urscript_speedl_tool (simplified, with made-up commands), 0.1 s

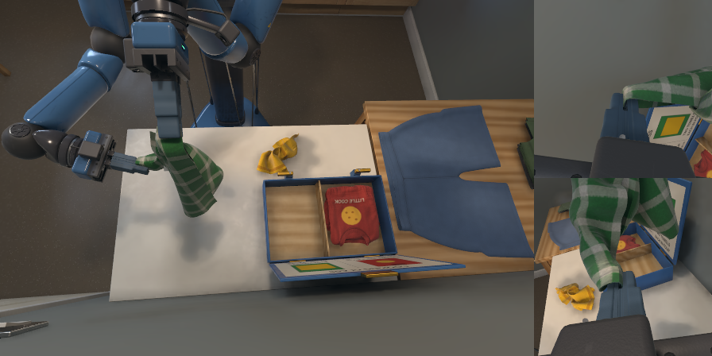R -234 584 211, 96 24 -14, -14 0 -99, 2. L -110 346 183, 6 47 -88, -4 88 47, 2. Base. Camera 947, 7 95 31, 100 -7 0

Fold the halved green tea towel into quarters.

right: speedl(in_tool([0.000, 0.000, 0.000, 0.00, 0.00, 0.00]), a=5)
right: rq_move(255)
left: speedl(in_tool([0.000, 0.000, 0.000, 0.00, 0.00, 0.00]), a=5)
left: rq_move(255)
set_base([0.000, 0.000, 0.00])
